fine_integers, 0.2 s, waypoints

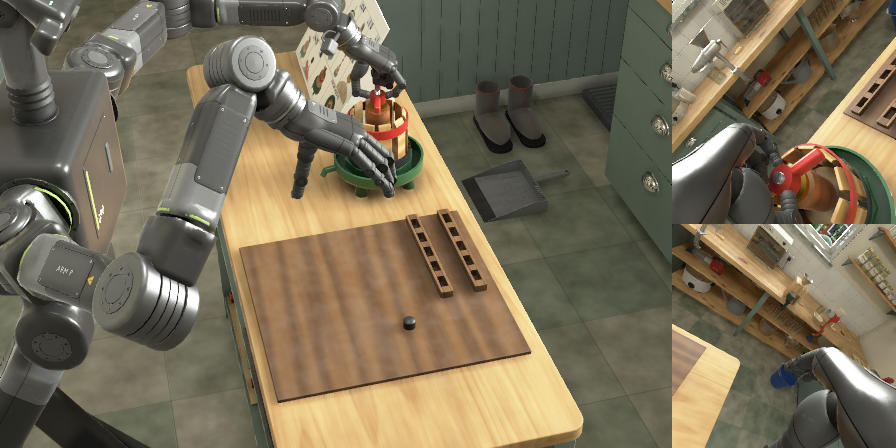R 458 -203 514, 7 -6 -100, 99 9 7, 96, tips 15 -12 123, 21 106 124, 4 106 125, -13 107 122, -28 104 102. L 496 535 192, 0 1 -100, -100 4 0, 16, tips 17 -25 107, 18 -68 108, 7 -45 63, -10 -43 56, -22 -42 51. Base. Camera 524 -1361 1357, -5 79 -62, 100 4 -4
45765,-20349,51406,20567,22532,127,9600,1497,-1203,12307,2110,10564,12424,396,10633,12533,-1253,10668,12163,-2814,10436,10223,49622,53506,19225,-21749,22528,171,1575,1736,-2547,10666,1761,-6751,10787,656,-4493,6251,-1032,-4268,5617,-2198,-4172,5075,0,0,0

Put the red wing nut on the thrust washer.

45730,-20369,51413,20569,22533,137,9600,1492,-1200,12307,2112,10562,12425,393,10631,12533,-1256,10666,12164,-2816,10434,10224,49577,53470,19256,-17501,25965,145,72,1757,-3245,10447,1912,-5840,10397,658,-4500,6251,-1067,-4214,5602,-2157,-4174,5063,-2,1,5
